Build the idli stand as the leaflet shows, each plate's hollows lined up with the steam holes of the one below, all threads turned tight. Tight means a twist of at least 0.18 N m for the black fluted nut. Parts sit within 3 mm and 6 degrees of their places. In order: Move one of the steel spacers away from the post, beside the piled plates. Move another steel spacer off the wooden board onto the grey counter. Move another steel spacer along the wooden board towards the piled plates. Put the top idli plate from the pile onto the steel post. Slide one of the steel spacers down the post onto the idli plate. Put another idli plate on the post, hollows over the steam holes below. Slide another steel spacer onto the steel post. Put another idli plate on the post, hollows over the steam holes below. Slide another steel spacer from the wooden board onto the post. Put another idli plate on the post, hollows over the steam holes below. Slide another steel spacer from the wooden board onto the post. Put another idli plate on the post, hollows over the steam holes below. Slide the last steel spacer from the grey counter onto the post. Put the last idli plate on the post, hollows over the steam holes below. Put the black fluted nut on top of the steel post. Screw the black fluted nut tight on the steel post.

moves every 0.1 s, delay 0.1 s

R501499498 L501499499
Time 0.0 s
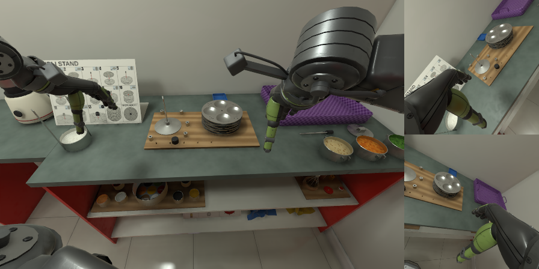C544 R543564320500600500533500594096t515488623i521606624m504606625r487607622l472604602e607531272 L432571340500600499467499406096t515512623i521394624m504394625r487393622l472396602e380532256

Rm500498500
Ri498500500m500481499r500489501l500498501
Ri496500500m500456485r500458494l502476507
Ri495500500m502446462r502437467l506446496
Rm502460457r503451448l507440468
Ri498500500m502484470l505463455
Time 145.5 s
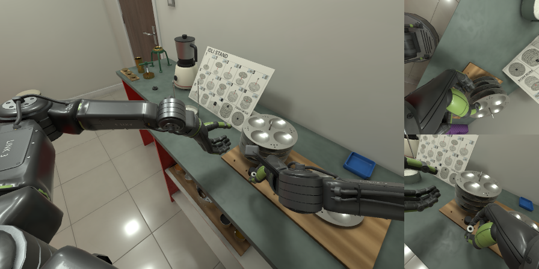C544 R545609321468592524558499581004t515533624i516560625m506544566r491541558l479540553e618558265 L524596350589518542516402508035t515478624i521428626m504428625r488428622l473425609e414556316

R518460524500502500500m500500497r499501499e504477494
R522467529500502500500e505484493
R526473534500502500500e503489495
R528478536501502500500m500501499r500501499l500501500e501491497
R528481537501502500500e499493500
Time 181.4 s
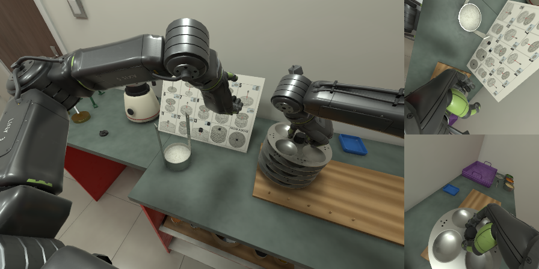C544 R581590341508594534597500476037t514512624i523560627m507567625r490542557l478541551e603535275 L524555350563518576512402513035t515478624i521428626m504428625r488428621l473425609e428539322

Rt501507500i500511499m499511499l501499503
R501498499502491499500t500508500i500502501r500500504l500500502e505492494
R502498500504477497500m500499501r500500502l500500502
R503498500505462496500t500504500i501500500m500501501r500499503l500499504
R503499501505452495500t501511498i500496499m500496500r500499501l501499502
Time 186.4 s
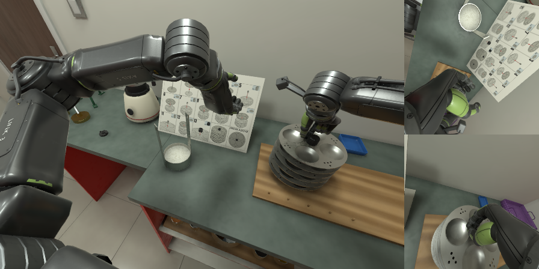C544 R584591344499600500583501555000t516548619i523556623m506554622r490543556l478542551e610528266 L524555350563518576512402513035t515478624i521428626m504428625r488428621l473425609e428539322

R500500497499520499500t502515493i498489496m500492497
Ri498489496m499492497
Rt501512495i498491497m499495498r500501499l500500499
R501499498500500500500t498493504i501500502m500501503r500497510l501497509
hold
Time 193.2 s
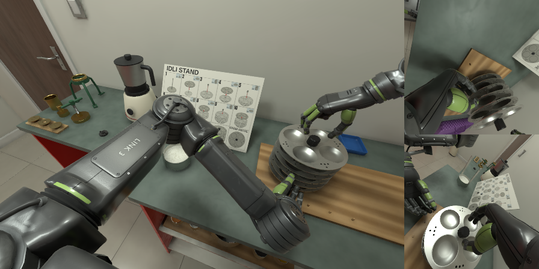C544 R588581338500600500407500538047t515516624i523578625m506578625r490540566l479540560e622549260 L566607313563504577503400503012t515467625i521440626m504439625r488439621l472437610e487558321

L508499509
L509499511
L508499510
L507499508
L506499507
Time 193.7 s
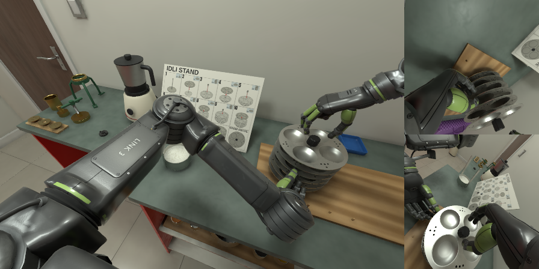C544 R588581338500600500407500538047t515516624i523578625m506578625r490540566l479540560e622549260 L571607318563504577503400503012t515467625i521440626m504439625r488439621l472437610e487558321

L503499504
hold
hold
Lt500494500i500506500m500504501r500504500l500506500
hold
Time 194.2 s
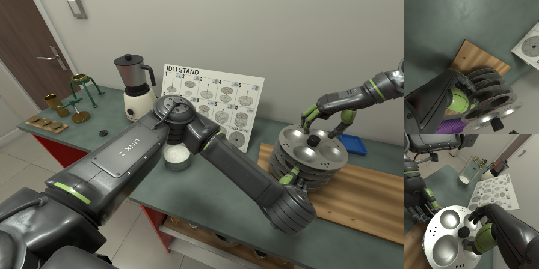C544 R588581338500600500407500538047t515516624i523578625m506578625r490540566l479540560e622549260 L572607319563504577503400503012t515467625i521440626m504440625r488439621l472437610e487558321

Lt500494499i500507499m500504500r500505500l500506500
Lt500494500i500506500m500505500r500505500l500506500
Lt501494498i500504499m500501499r500508500l500506500
L497499502500502500500t502483493i499509496m500504498
L496499503500505500500t503473486i499514492m500506496
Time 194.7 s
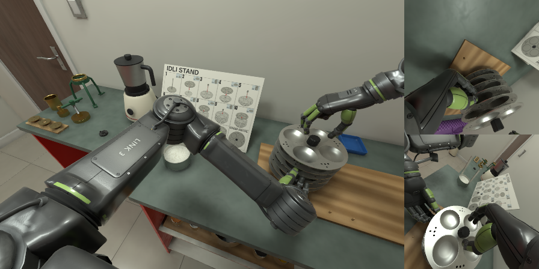C544 R588581338500600500407500538047t515516624i523578625m506578625r490540566l479540560e622549260 L572607319563504577503400503000t515461625i521447626m504446626r488447622l472447610e487558321

L494498504500506499500t504471485r500504498
L494498504500506499500t503478491i499507497m500504498
Lt500494498i498505499m500501499r500501500
Lt499503501i498504500m500499500r500499501l500499500
Lt499505500i499499500m500497500r501496500l500496500
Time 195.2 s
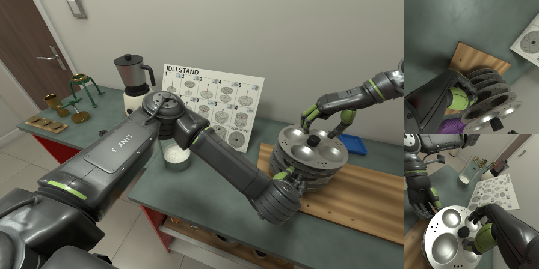C544 R588581338500600500407500538047t515516624i523578625m506578625r490540566l479540560e622549259 L571607321570504571503400503000t515460624i522447626m504447624r487448622l472449610e481557323

L499499499500500500500t500506500i500496500m500495500r500494500l500495500
Lt500507500i500493499m500494501r500490500l500491500
Lt500504500i500492499r500493500l500494500
Lt500501500i500495499m501496501r500497499l500494500
L498499499i500498500m501496501
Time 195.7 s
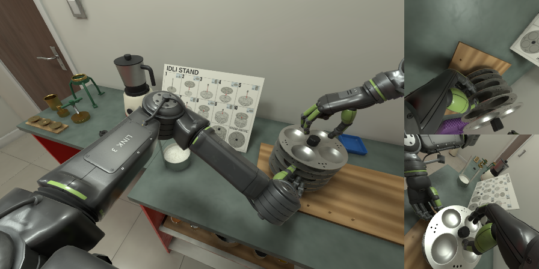C544 R588581337500600500407500538047t515516624i523578625m506578625r490540566l479540560e622549259 L571607321570504571503400503011t515468624i521441625m504442625r487439622l472440610e481557324

L493500495
L488500489e498497501
L484499485e499498500
L483498485m499501500
L484499486
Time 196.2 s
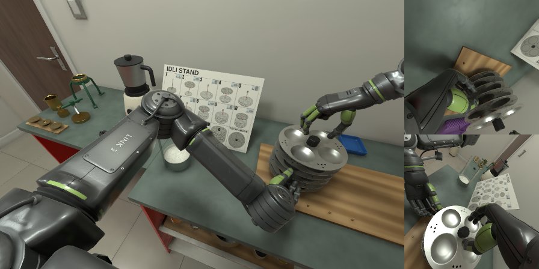C544 R588582338500600500407500538047t515516624i523578625m506578625r490540566l479540560e622550259 L565607316570504571503400503014t515467624i521439625m505438625r487439621l472437610e480557324

L487499488
L492499493
L497499498
hold
hold
R497503500t500503500i500496500m500496500
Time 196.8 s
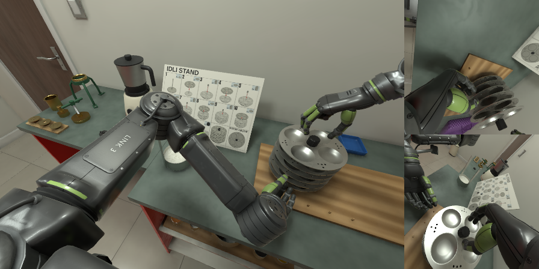C544 R588582338500600500407500538047t515516624i523578625m506578625r490540566l479540560e622550259 L562607312570504571503400503013t515467624i521439625m504439625r487439621l472437610e479558324

R496508500t501505500i500497500m500497500l500500499
R496511500t500503500i500497500m500497500l500499500
R498512500t500507499i500496499m500496499l500500499
R499510499t500499500i500499500m500499500l500499500
R499508499t500503500i500496500m500495500l501500500
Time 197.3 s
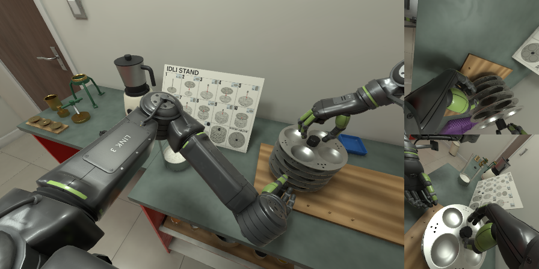C544 R587586338500600500407500538038t515521624i523574625m506574625r490540566l479539559e622552260 L562607312570504571503400503013t515467624i521439625m504439625r487439621l472437610e479558324

R498505499i500496500
Ri500495500m500495500
R499499499t500498500i500496500m500495500
Ri500496500m500495500
Ri500495500m500495500
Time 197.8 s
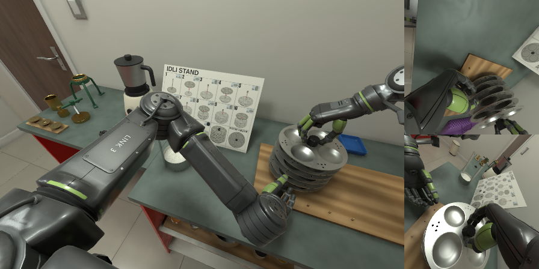C544 R587589338500600500407500538030t515522624i523568625m506567625r490540566l479539559e622553259 L562607312570504571503400503013t515467624i521439625m504439625r487439621l472437610e479558324

Ri500496500m500495500
Ri500495500m500499500
R499499499500503500500t500501500i500499500m500499499
R499500499500515500500t500507499i500498499m500497498r500500499l500500499
R500500499500529500500t501515497i499494498m500493497r500500497l500500498e513497480
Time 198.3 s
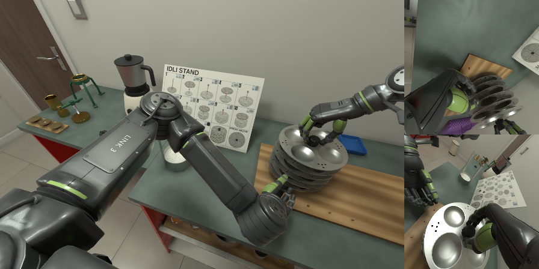C544 R587589338500600500409500542027t515521624i524563626m506563625r490540566l479539559e624553257 L562607312570504571503400503013t515467624i521439625m504439625r487439621l472437610e480558324

R500499499500538500500t502522495i498490497m500490496l500500497
R499499499500542500500i498490497m500489496r500500497
R499499499501543500500t503520495i498488496m499487495r500500497l501500497e508485483
R499500499501543500500
R499500498500542500500r500500497l500501498
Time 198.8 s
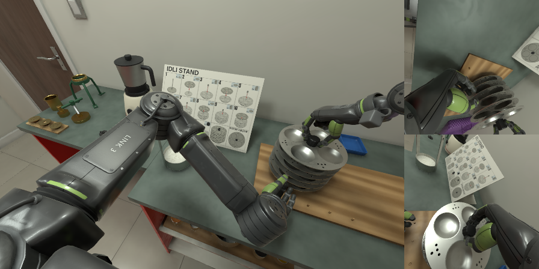C544 R587589338500600500460500592022t514526624i524562625m506562625r491540561l479539555e629547247 L562607312570504571503400503013t515467624i521439625m504439625r487439621l472437610e479558324

R498499498499544500500l500500498e496493507
R498500498499547500500r499501497l500500498
R498500498500550500500
R498500498500553500500
R497500498499555500500r500501499l500501499e473491538
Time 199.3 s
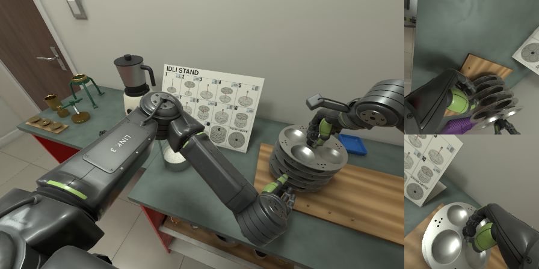C544 R588589338499600501544499590022t514526624i524562625m506562625r490541558l479540552e624544256 L561607312570504571503400503013t515467624i521439625m504439625r487439621l472437610e479558324

R497500498499556499500
R496500497498555499500e464492539
R496500497498555500500r500501499l500501499e459482536
R496500497499551500500e459474529
R496499498499543499500t503519494m500488495e462477522
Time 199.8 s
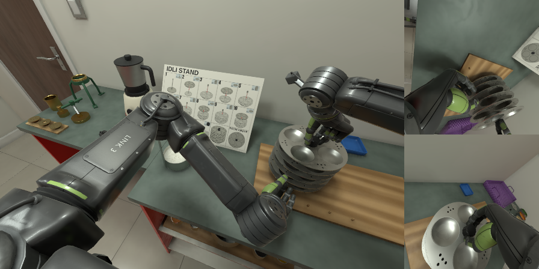C544 R588590337500600501600500509022t514526624i524562625m505562625r490542556l478541551e605535273 L562607312570504571503400503013t515467624i521439625m504439625r487439621l472437610e479558324

R496499498499528500500t502509498i499495498m500494498e472486516
R496499499499512500500t500499500i500501500m500501500l500499501e485492507
Rt500497500i500502500m500502500r500499501e493496503
Rt500496500i500504500m500504500
Rt500492500i500510500m500510500r500499502l501500502
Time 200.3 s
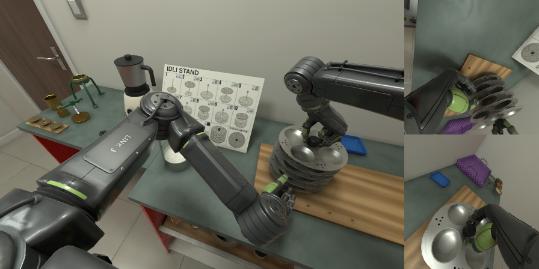C544 R588589337501600500597499475025t514524624i524565625m506565625r490542556l478540552e598530277 L562607312570504571503400503013t515467624i521439625m504439625r487439621l472437610e480558324

Rt500496501i500510500m500511500r500500504l501498503
Ri500507500m500507500r500499503l501499505
Ri500501500m501501500r500499506
R499498499500491500500t501501500l500500502e503495496
R499498499500477500500r500500504l500500502
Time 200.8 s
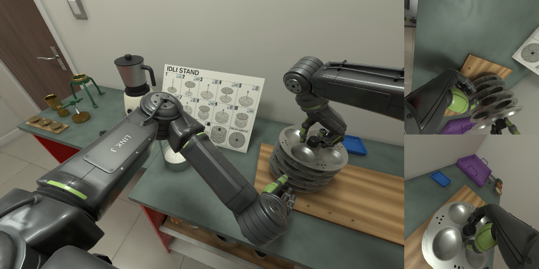C544 R587590337501600500597499476042t514519625i524575625m506575626r490540562l479539557e598530277 L562607312570504571503400503013t515467624i521439625m504439625r487439621l472437610e480558324

R500498499500462500500e522489479
R500499499500452501500l500500502
R500499499500447500500
R500499499501446500500
R499499499501446500500
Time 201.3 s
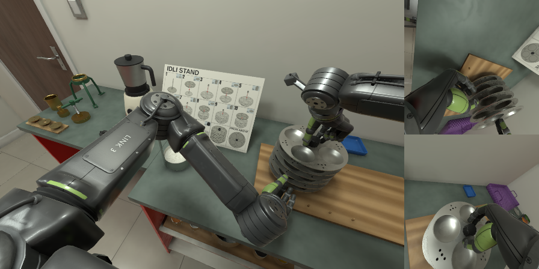C544 R588589337500600500584500554040t515520625i524574625m507574625r490540566l478539559e615527261 L562607312570504571503400503013t515467624i521439625m504439625r487439621l472437610e480558324

R499499500500445500500
R499499500500448500500e524514470
R499498500500453501500
R499498500501457501500
R499499501501460500500
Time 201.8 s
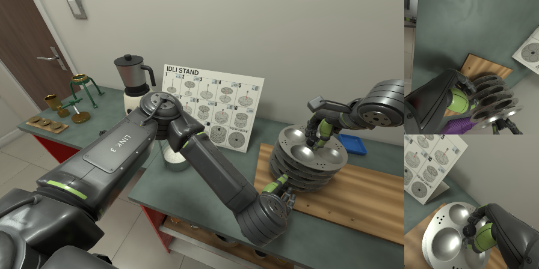C544 R587589338500600500504500600040t515520625i524574625m507574625r490540566l478539559e627535247 L562607312570504571503400503013t515467624i521439625m504439625r487439621l472437610e479558324

R499499501500461500500
R499499500500460500500
R499499500500458500500e499532512
R498499500500457500500e493539522
R498500499500459500500
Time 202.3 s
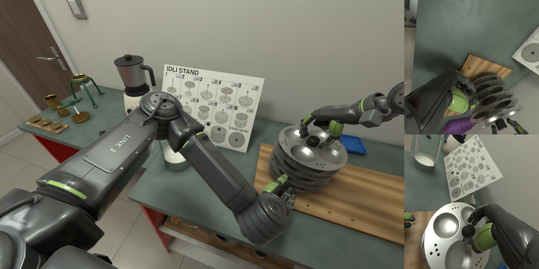C544 R587589338499600500435500576040t515520625i524574625m507574625r490540566l478539559e627549252 L562607312570504571503400503013t515467624i521439625m504439625r487439621l472437610e479558324

R498500499501462500500
R498498499501474500500
R498499499500488499500
hold
R499498499
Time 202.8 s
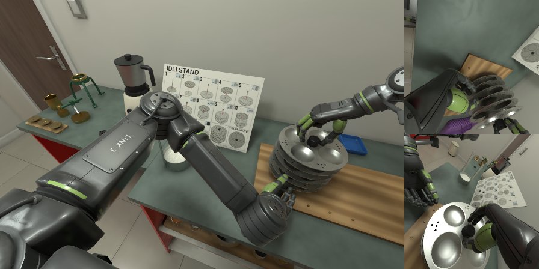C544 R587589338499600500407499538040t515520625i524574625m507574625r490540566l478539559e622552259 L562607312570504571503400503013t515467624i521439625m504439625r487439621l472437610e479558324

Rt500503500i500497500m500497500
R499498499t500505500i500495500m500495500
R499498498t500505500i500495500m500495500
Rt500505500i500495500m500495500
Rt500505500i500495500m500495500
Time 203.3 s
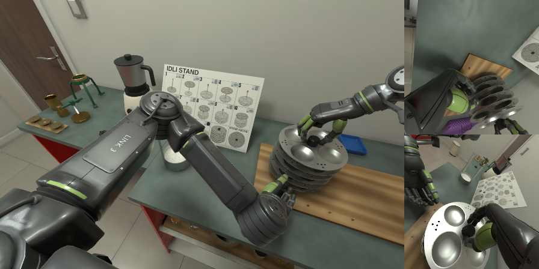C544 R587589337500600500407500538030t515524625i524569625m507569625r490540566l478539559e622552259 L562607312570504571503400503013t515467624i521439625m504439625r487439621l472437610e479558324

Rt500499500i500495500m500494500
R498498499t500499500i500495500m500494500
Rt500503499i500499499m500499499
R499498499501501500500t501514497i499496499m499497498r500500499l501500499
R499499499501511500500t502522494i499493498m499493497r500500497l501500497
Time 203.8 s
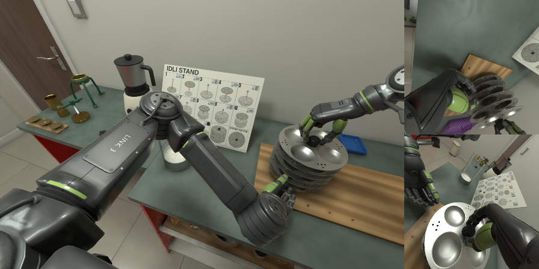C544 R587589337500600500407500538025t515524625i524564626m507564626r490540566l478539559e622552259 L562607312570504571503400503013t515467624i521439625m504439625r487439621l472437610e479558324

R499499499500525500500t503526492i498490497m499490496
R499499499500536500500t502519494i498491497m500492496r500500497l501500497
R498500500500541500500t502516496i498492498m500493497r500500497
R498500500500543500500l500501498
R499499500500543500500t502518495i499491497m500492497r500500497l500500498
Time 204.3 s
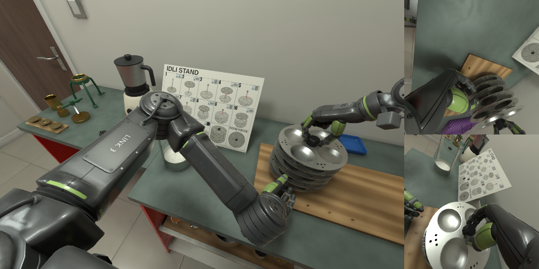C544 R587589338500600500442500581022t515527624i524564625m506564625r491540561l479539555e629549248 L561607312570504571503400503013t515467624i521439625m504439625r487439621l472437610e479558324

R499500499500543500500t503521494i499490497m500491497l500500498
R499500499500544500500t503523492i498489496m500490496r500501497l500501498
R498500499500546500500t503523493
R499500499500549501500r499501498l500501499
R499500499499553501500r499501499l500501499
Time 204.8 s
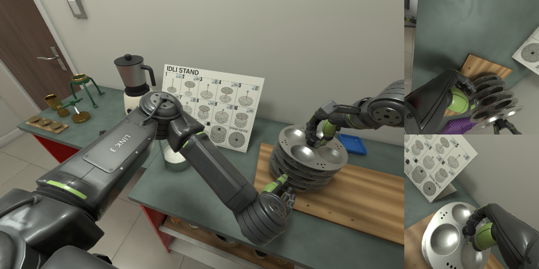C544 R588589338500600501521499598022t514528624i524564625m506564625r491541557l479540552e626544251 L562607312570504571503400503013t515467624i521439625m504439625r487439621l472437610e479558324

R499499499499555500500
R499500499499556499500e469492540
R499500499499556499500r500502499l500501499
R498500498499556500500e461484536
R498500498499553500500e459474530
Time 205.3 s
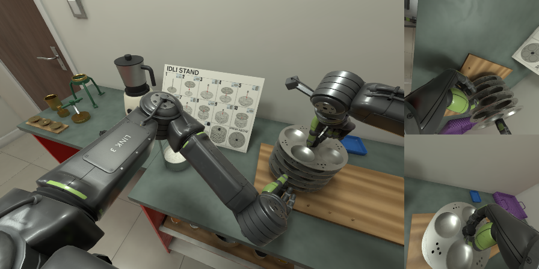C544 R588589337500600501590499543022t514528624i523564625m506564625r490542556l478542551e615541267 L562607312570504571503400503013t515467624i521439625m504439625r487439621l472437610e480558324

R498499498499545500500e462475523
R498499498499533500500t502514496i499493498m500494498e470483516
R498499499500517500500t500502500i500499500m500499500
R499499499t500498500i500502500m500502500e493496503
Rt500496500i500503500m500503500e497497501
